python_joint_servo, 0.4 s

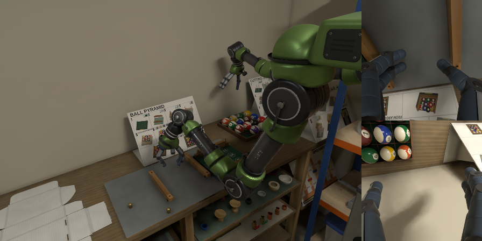R joints 0 72 37 -22 -96 -95, 832 -214 288, 16 31 -94, -11 95 30, 126, tips 0 -75 146, 12 74 147, -12 74 147. L joints 11 16 108 -32 -98 -130, 559 363 114, 6 -4 -100, 32 95 -2, 49, tips 0 34 145, 12 -33 147, -12 -33 147. Torso joints 647. Base. Camera -251 716 741, 80 -42 -43, -49 -87 -8
right.servo_j([-0.006, 1.250, 0.649, -0.383, -1.683, -1.664])
right.gripper.move(0.126)
right.move_thumb(0.000, -0.075, 0.146)
right.move_index(0.012, 0.074, 0.147)
right.move_middle(-0.012, 0.074, 0.147)
left.servo_j([0.187, 0.287, 1.878, -0.554, -1.710, -2.271])
left.gripper.move(0.049)
left.move_thumb(0.000, 0.034, 0.145)
left.move_index(0.012, -0.033, 0.147)
left.move_middle(-0.012, -0.033, 0.147)
torso.move(0.647)
base.move(0.000, 0.000, 0.000)

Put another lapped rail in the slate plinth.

right.servo_j([-0.006, 1.249, 0.651, -0.383, -1.684, -1.665])
left.servo_j([0.313, 0.329, 1.723, -0.670, -1.752, -2.105])
left.gripper.move(0.050)
left.move_thumb(0.000, 0.033, 0.145)
left.move_middle(-0.012, -0.032, 0.146)
